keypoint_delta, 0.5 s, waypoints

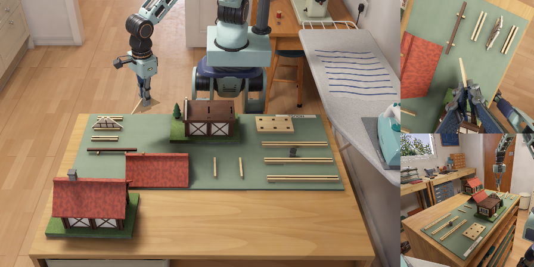R -196 890 1201, -2 100 -1, -60 -1 80, 4. Base. Camera 1069, 0 66 75, 100 0 0

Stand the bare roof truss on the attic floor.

R626458516508499512500500487 B500500500
